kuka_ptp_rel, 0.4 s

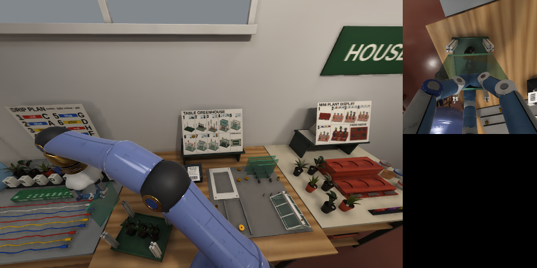R joints -54 39 14 54 -7 87 111, 333 494 336, -1 2 -100, 69 -72 -2, 0, tips 0 -7 146, 6 3 146, -9 5 146. Torso joints 584. Base. Camera 27 144 804, 81 -8 -58, -9 -100 0

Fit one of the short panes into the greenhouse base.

PTP_REL {A1 -0.50, A2 0.93, A3 -0.01, A4 1.65, A5 -0.22, A6 -2.51, A7 -0.15}
GRIP(0.7)
